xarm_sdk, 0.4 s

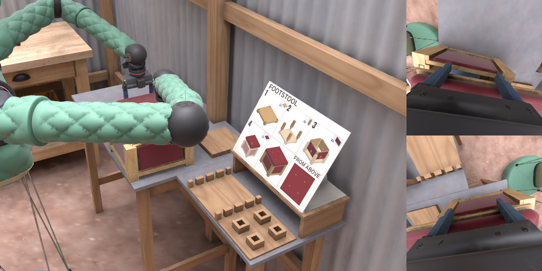R 653 -139 202, -1 -7 -100, -100 4 1, 98. L 666 161 199, 0 2 -100, 100 -4 0, 100. Base. Camera 38 -1471 1103, 42 73 -53, 87 -50 1
right.set_servo_cartesian([653.5, -139.0, 202.1, 179.6, -4.3, -92.5])
right.set_gripper_position(758)
left.set_servo_cartesian([665.8, 161.1, 199.1, 179.8, -0.9, 87.5])
left.set_gripper_position(772)
base.move(0.0, 0.0, 0.0)

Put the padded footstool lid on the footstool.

right.set_servo_cartesian([614.6, -119.5, 202.4, 179.8, -3.8, -93.0])
left.set_servo_cartesian([628.1, 166.4, 200.1, 179.8, 0.3, 87.1])
base.move(0.0, -0.1, 0.0)
